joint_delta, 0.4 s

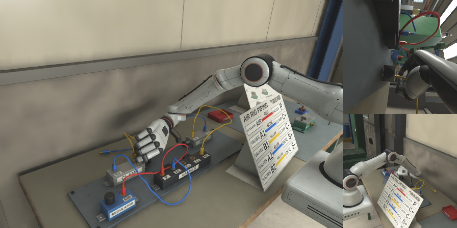R joints -11 68 66 -72 -100 15, 670 398 69, 32 82 -47, -85 47 23, 0, tips 20 51 153, 26 79 157, 10 62 91, -14 59 81, -31 59 74. Torso joints 579. Base. Camera 2 839 627, 66 -63 -42, -67 -74 5

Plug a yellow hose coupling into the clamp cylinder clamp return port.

R492495509466537468500t507521490i505477487m500501499r500502499l500500499 T499 B500500500
